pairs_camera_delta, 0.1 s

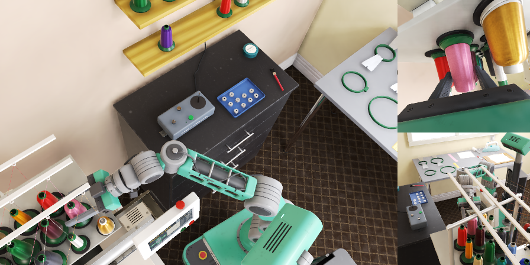R -370 222 1000, -87 48 6, 43 82 -38, 58. Camera 1418, 8 -46 -89

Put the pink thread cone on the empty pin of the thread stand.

position x=+22 y=-12 z=-3
